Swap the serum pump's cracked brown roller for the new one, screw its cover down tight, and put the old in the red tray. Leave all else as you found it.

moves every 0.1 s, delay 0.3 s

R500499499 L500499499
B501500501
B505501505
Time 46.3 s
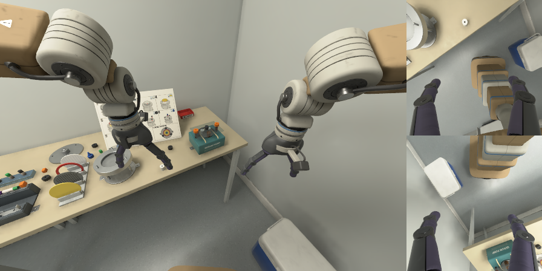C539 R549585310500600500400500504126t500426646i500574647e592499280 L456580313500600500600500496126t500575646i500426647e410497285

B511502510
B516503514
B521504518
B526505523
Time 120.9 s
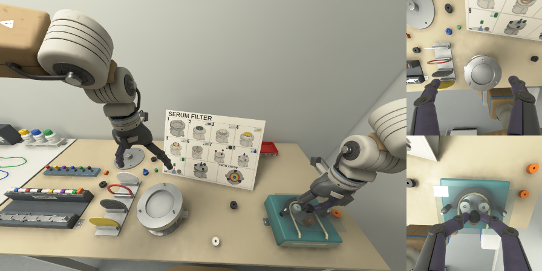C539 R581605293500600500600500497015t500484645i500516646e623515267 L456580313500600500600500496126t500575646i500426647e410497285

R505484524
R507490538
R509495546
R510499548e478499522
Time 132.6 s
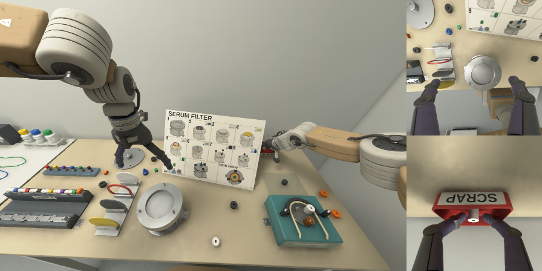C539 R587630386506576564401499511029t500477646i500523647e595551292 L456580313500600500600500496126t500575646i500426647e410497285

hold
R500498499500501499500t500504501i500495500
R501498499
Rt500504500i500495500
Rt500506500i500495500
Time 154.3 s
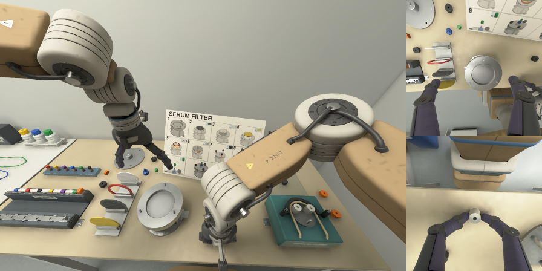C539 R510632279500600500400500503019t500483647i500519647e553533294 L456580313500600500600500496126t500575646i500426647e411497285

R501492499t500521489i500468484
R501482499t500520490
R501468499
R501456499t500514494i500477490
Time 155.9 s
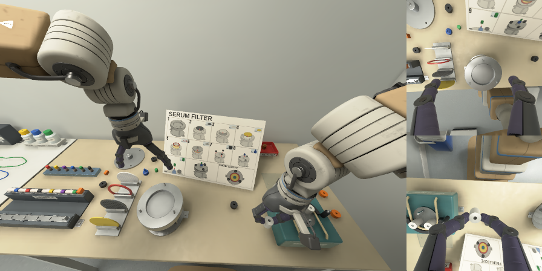C539 R547600283499600500400499503015t500485646i500517646e594509285 L456580313500600500600500496126t500575646i500426647e410497285

R544500504e532506473
R537503503e526510478
R529507503
R519510502
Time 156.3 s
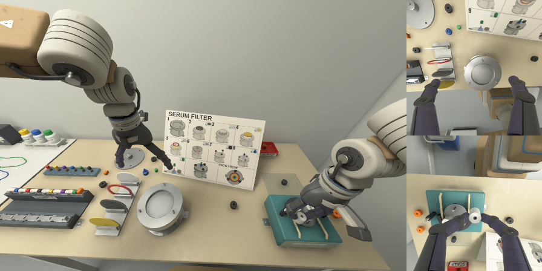C539 R569600286499600500400499503015t500485646i500517646e616511272 L456580313500600500600500496126t500575646i500426647e410497285

R510509501t500517492i500473487
R502507500t500511496i500482493
Rt500508497i500486495
hold
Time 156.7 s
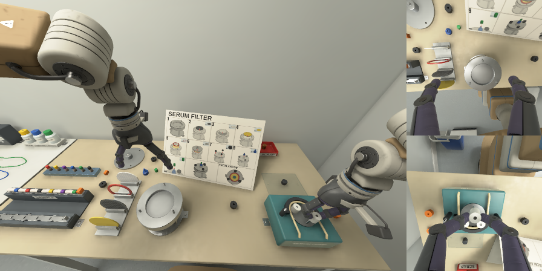C539 R581604287499600500400499503015t500485646i500517646e625515265 L456580313500600500600500496126t500575646i500426647e410497285

hold
Rt500510496
R499499499
hold
hold
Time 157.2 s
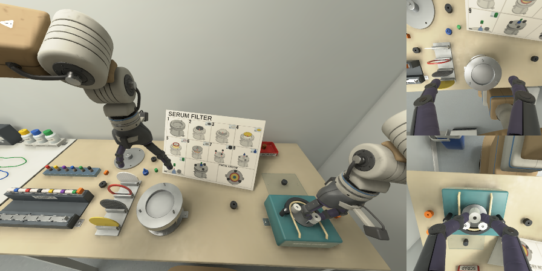C539 R581606288500600500400500503016t500484646i500517646e625517265 L456580313500600500600500496126t500575646i500426647e410497285

R500500501501499500500
R500501501
R499503500
R499504499
R499504499
R499504499
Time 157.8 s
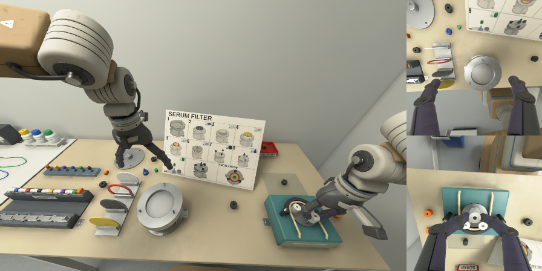C539 R581607288500600501400500502016t500484646i500517646e625517265 L456580313500600500600500496126t500575646i500426647e410497285

R499504498
R500504499
R500504499
R499505499
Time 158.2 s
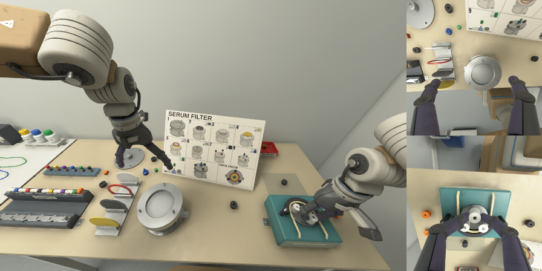C539 R581609288500600500400500502016t500484646i500517646e625519266 L456580313500600500600500496126t500575646i500426647e410497285

R499505499
R499504499
R499504499
R499503499
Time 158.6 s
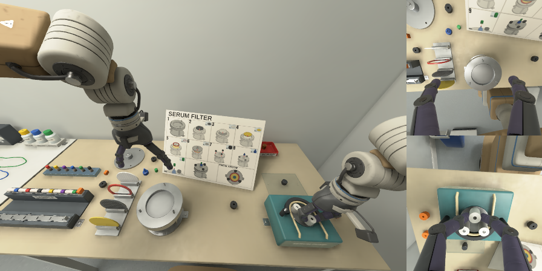C539 R581612288500600500400500502016t500484646i500517646e625520267 L456580313500600500600500496126t500575646i500426647e410497285

R500501499
R499498499t500512495i500482492
Ri500481492
hold
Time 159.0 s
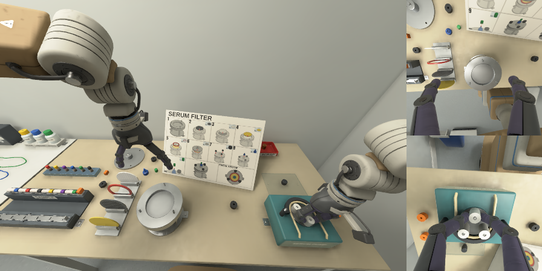C539 R581614288500600501400500502016t500485646i500517646e625521268 L456580313500600500600500496126t500575646i500426647e410497285

R500499499
hold
hold
Rt500508497i500488496
Rt500502499i500497499
